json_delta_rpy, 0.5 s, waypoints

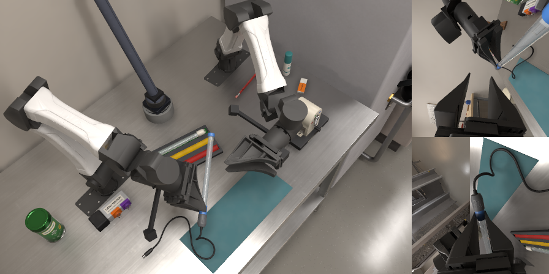R 374 -215 131, 53 45 -72, -70 -24 -67, 18. L 382 -101 203, -7 -99 -8, -3 8 -100, 42. Camera 652 -424 985, -39 37 -84, 77 63 -8

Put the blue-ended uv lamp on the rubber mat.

{"right": {"position": {"x": 12.7, "y": -15.5, "z": -20.0}, "rotation": {"roll": -10.0, "pitch": 12.2, "yaw": -11.7}, "grip": 0.18}, "left": {"position": {"x": -0.1, "y": 12.8, "z": 6.0}, "rotation": {"roll": -0.6, "pitch": 0.1, "yaw": 0.3}}}
